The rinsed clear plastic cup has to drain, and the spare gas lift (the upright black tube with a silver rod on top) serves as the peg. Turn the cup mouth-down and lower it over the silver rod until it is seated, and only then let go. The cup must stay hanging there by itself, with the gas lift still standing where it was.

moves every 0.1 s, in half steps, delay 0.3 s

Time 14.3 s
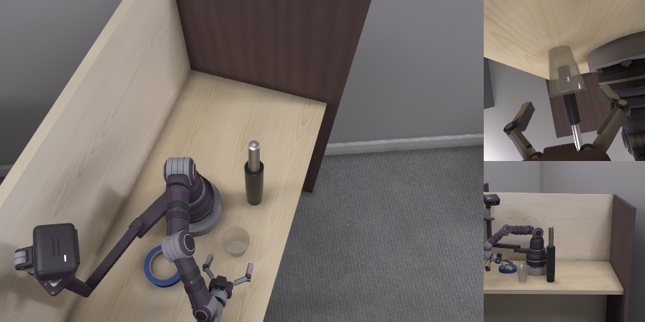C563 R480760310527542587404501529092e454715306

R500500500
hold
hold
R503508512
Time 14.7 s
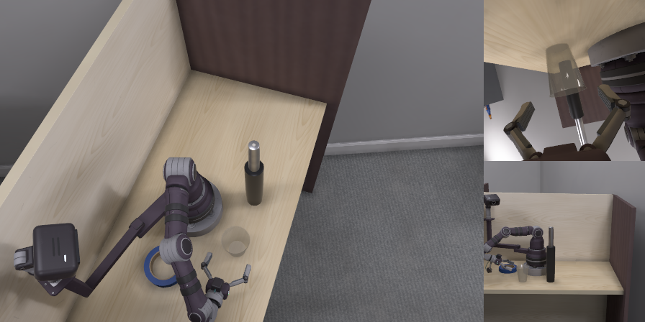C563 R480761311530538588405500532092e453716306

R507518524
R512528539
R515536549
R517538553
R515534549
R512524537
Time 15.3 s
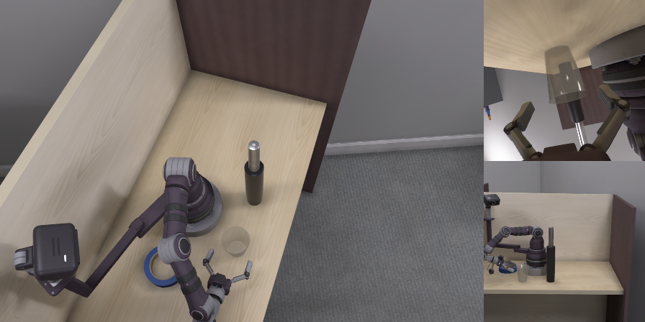C563 R481764315530538588405500532092e452716306

R509516525
hold
hold
hold
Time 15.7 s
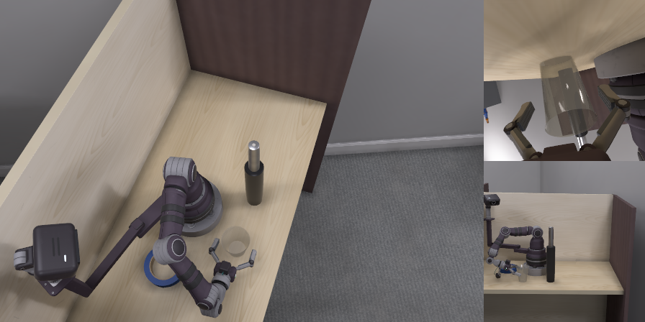C563 R484770324530538588405500532092e449718306

R500500500500500500471
hold
hold
hold
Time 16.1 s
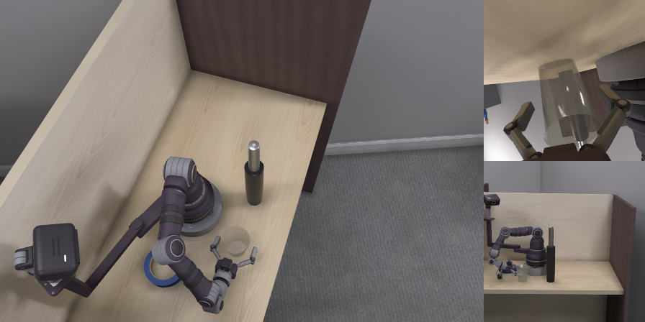C563 R484771324530538588405500532092e449718306

hold
hold
hold
hold
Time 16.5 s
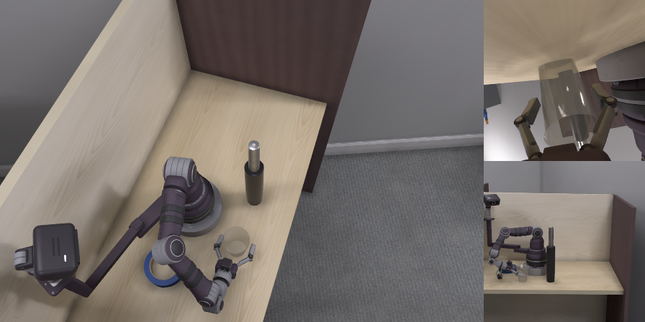C563 R484771325530538588405500532068e449718306

hold
hold
R500488500
R500474500
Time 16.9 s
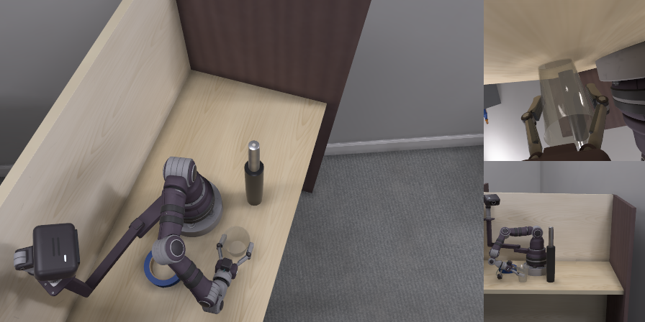C563 R484770324530538588405500532064e449718306

R500452500
R500438500
R500438500
R500450500
R500470500
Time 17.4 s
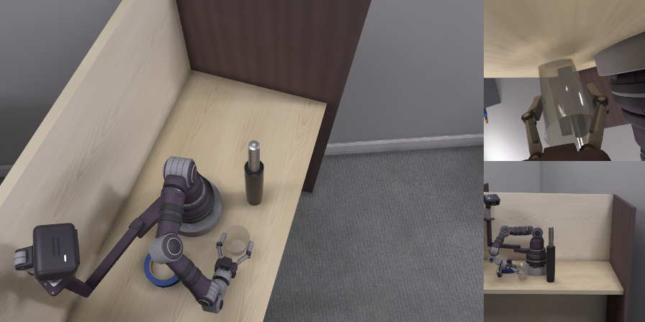C563 R484765324530538588405500532064e447713307

hold
hold
hold
hold
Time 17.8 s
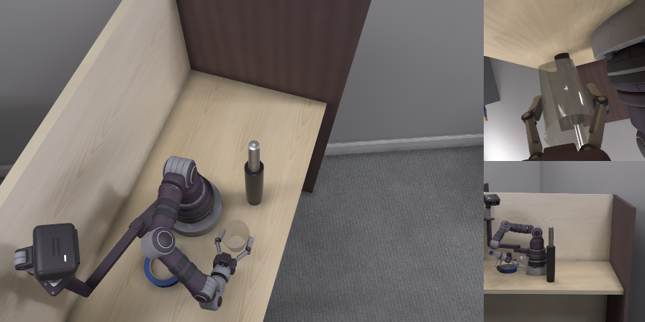C563 R484757324530538588405500532064e445709308

R508494502500498492500
R520484505501494480500
R538468508500490464500
R551454513501486450500
R561438516500484436500
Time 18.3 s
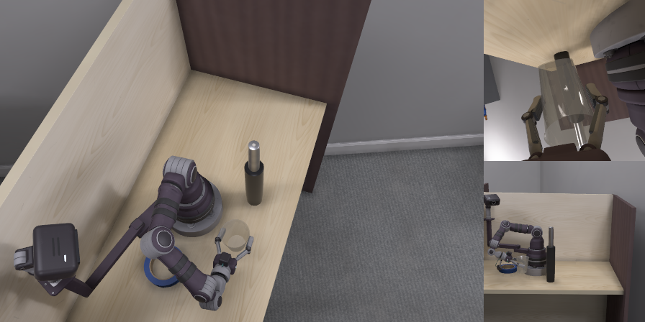C563 R485756325530537588405502531064e445710308

R565426518498484426500
R563418518499484420500
R559412517497486416500
R553408519497488414500
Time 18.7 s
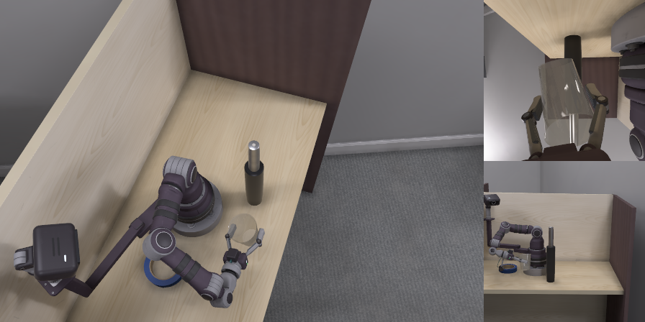C563 R494748327532527591408532523064e446712307

R547404521497490414500
R539402522497490414500
R531402522497492412500
R525402523495496410500
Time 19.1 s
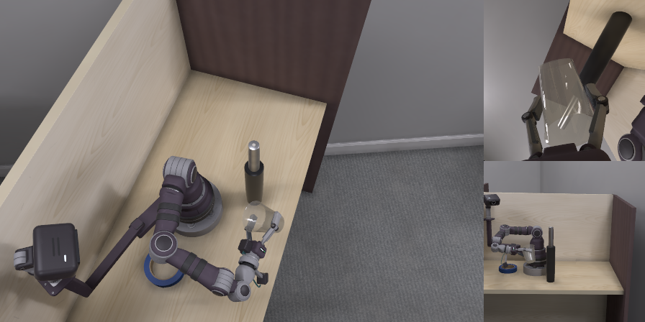C563 R505732330534513593434574514064e448716306

R519400525497498408500
R510400529497498408500
R502404530497498408500
R494408534497502406500
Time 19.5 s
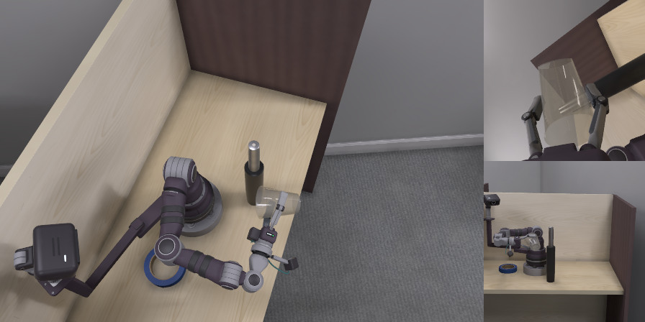C563 R510714335532498595482598508064e451720306

R488412537500502404500
R479420543500504404500
R473430547502504402500
R465446552504504402500
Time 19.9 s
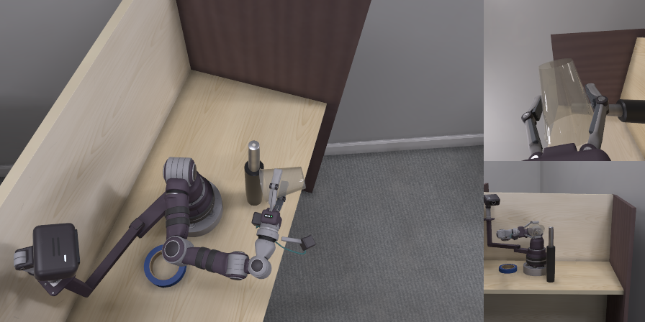C563 R511697340526484595538592506064e455722306

R461460558506504404500
R458478560507502412500
R461494558508502422500
R467506550508502436500
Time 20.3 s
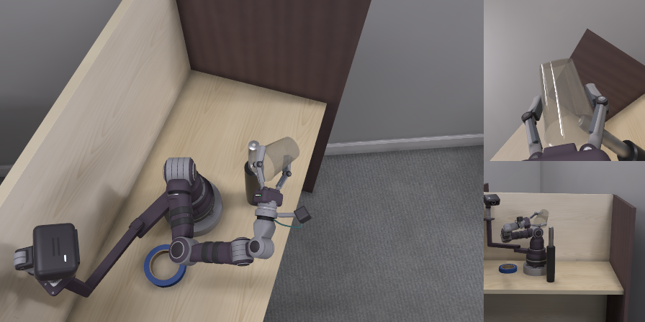C563 R506686349514472595583555504064e458723307

R474512541507502450500
R482512527504500468500
R489508515503500482500
hold
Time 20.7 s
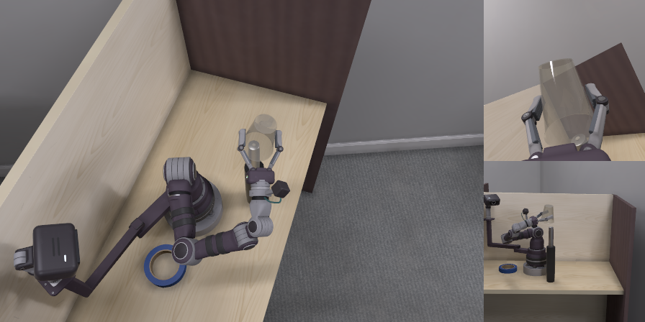C563 R499684359500464593599512504064e459725307

R498502502
hold
hold
R498512502
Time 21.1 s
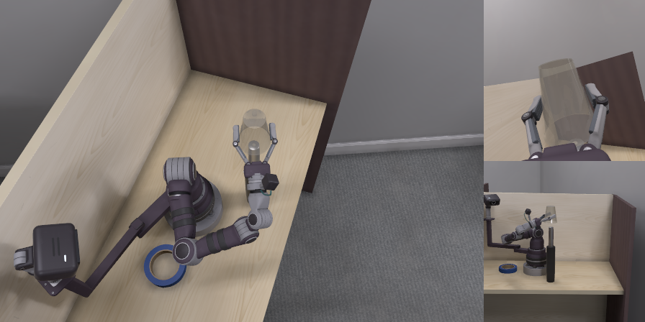C563 R497686362496462593600500504064e459726307

R496524502498500500500
R498542502
R498556502
R500566502e482524503
R500570500
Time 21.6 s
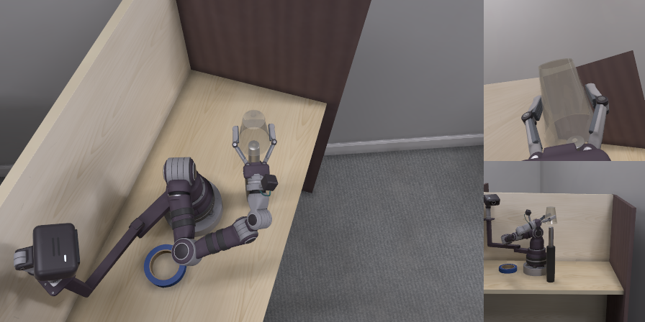C563 R497689362496463593600500504064e457727307

R500570500
R500566500
R500558502
R500550502
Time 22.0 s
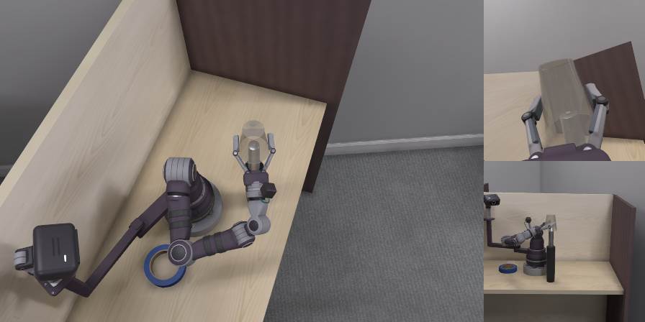C563 R497700362496463593600500504064e454731308

R500540500
R500530500
R500520500
R500512500
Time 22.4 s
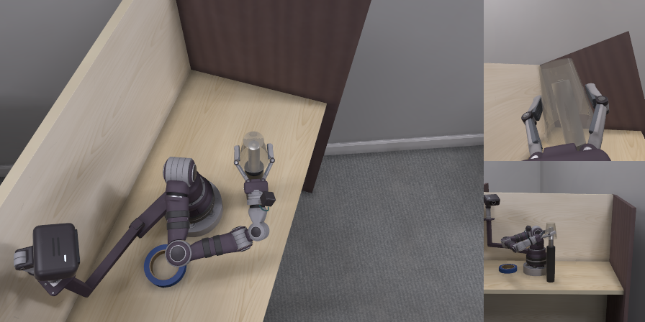C563 R497711362496463593600500504064e452732308

hold
hold
hold
hold
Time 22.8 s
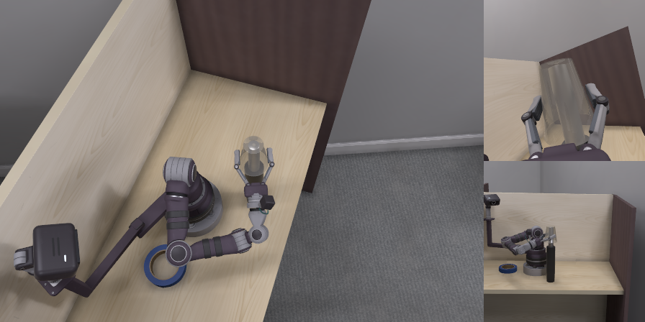C563 R497714362496463593600500504064e452732308

R500502500500500500528
hold
R500500500
hold
hold
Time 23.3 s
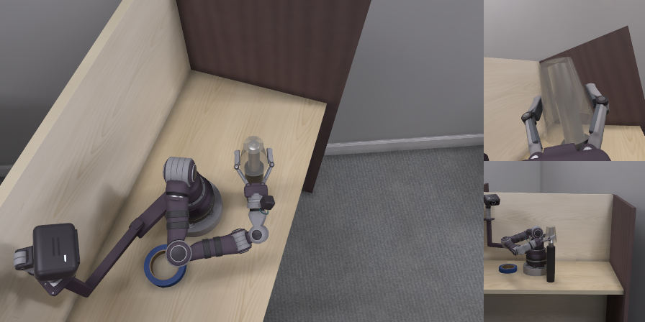C563 R497714362496463593600500504066e452732308

hold
hold
hold
R500500494
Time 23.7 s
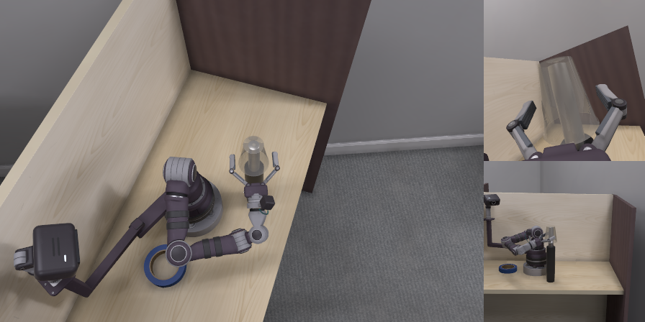C563 R497714362496463593600500504092e452732308

R501498482
R502496464500502500500
R505494446500506500500
R508492432500512500500
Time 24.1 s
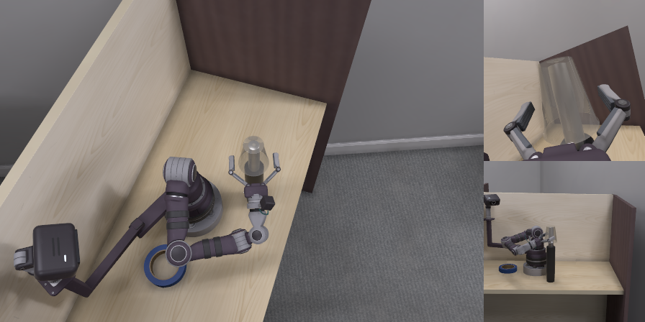C563 R497714361496463593600500504092e452732308

R510490426500518500500
R510492434500518500500
R507494452500516500500
R504496472
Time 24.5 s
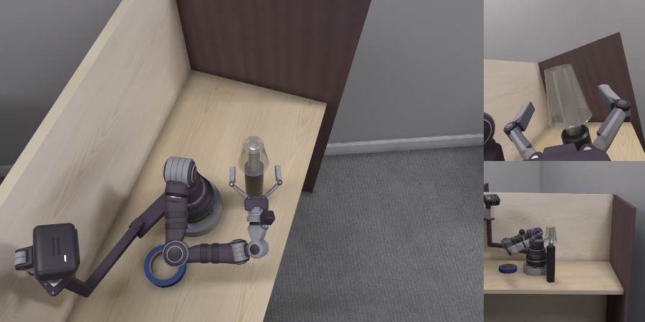C563 R498713350502464593600500498092e450735309

hold
hold
hold
hold
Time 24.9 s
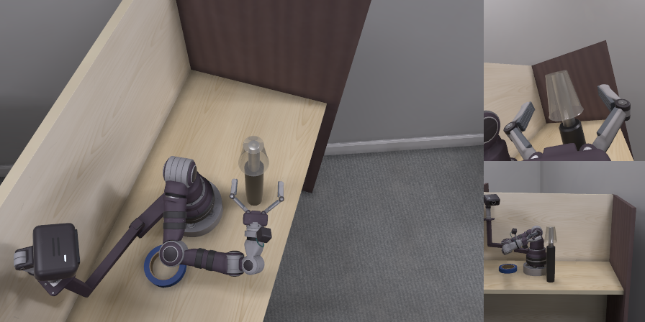C563 R499712344509464593600500491092e449735309

hold
hold
hold
hold
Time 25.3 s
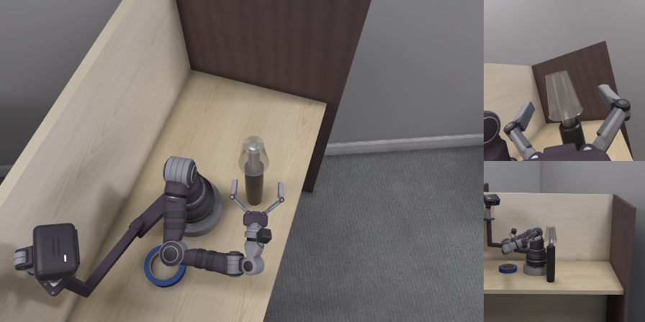C563 R499712344509464593600500491092e449736309

hold
hold
hold
hold
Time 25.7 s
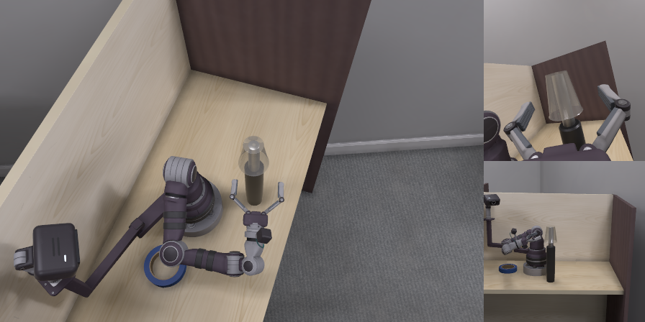C563 R499712344509464593600500491092e449736309

done
